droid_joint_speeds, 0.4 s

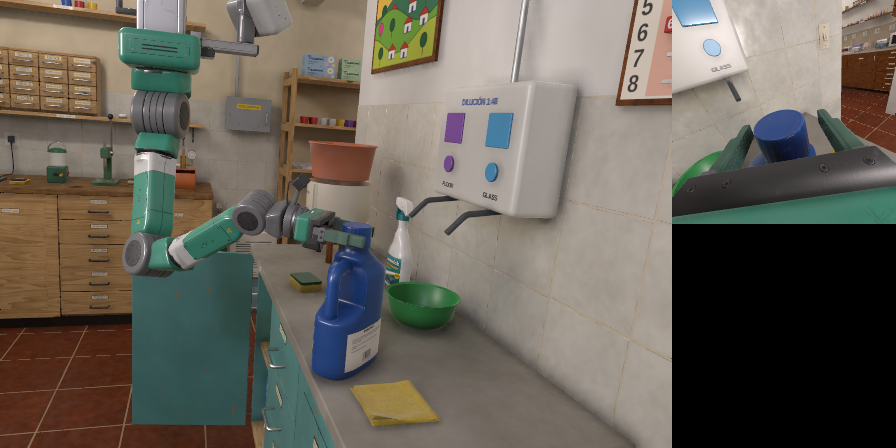R joints 107 19 -54 112 42 -40 -20, 393 -478 1107, 87 -49 -9, -49 -87 0, 90. Torso joints 308. Base. Camera 78 -1353 1311, 28 94 -20, 96 -27 8

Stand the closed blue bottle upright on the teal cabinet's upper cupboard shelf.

[0.00, 0.00, 0.00, 0.00, 0.01, 0.00, 0.00, 0.80, 0.000, 0.000, 0.000, 0.000]
